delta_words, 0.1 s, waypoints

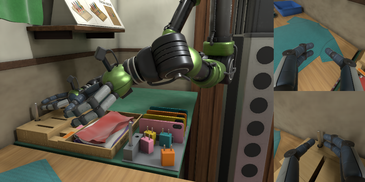R -340 247 750, -94 23 -25, -25 0 97, 22, tips 0 -20 145, 12 19 146, -12 19 147. L -133 150 414, -78 50 -39, -45 0 89, 30, tips 0 24 146, 12 -23 147, -12 -23 147. Base. Camera 350, 0 25 97, 100 1 0

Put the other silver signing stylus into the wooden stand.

R right 41 up 18 near 1 tipaway 0 close 1t500501500i500500500m500499500 L up 1 open 1t500499500i500501500m500501500 B500500500
